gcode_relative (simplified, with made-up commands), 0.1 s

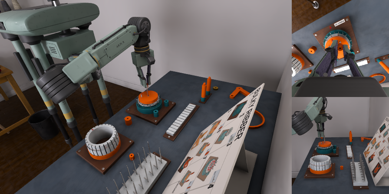R 528 94 133, 0 0 -100, 41 91 0, 14. Base. Camera 983 -438 516, -55 62 -55, 79 60 -11

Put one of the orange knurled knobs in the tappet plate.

G91 G1 X0.2 Y0.1 Z-2.2 A0.0 B0.0 C0.0 S7.3
